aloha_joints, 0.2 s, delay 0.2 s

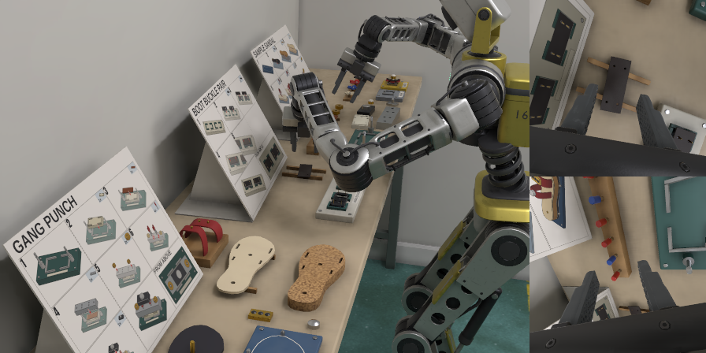R joints 93 63 -79 130 79 -90 -24, 407 -223 163, 39 0 -92, -92 -1 -39, 47. L joints 59 26 -52 99 -106 91 -21, 462 34 87, 6 -42 -90, -99 -15 0, 47. Torso joints 390. Base. Camera 77 1832 766, 24 -89 -38, -96 -27 1
[1.037, 0.451, -0.915, 1.724, -1.853, 1.590, -0.371, 0.42, 1.626, 1.102, -1.386, 2.274, 1.373, -1.574, -0.421, 0.43, 0.390, 0.000, 0.000, 0.000]

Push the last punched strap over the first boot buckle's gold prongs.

[0.999, 0.433, -0.951, 1.694, -1.898, 1.536, -0.391, 0.42, 1.626, 1.100, -1.387, 2.273, 1.372, -1.576, -0.418, 0.43, 0.390, 0.000, 0.000, 0.000]
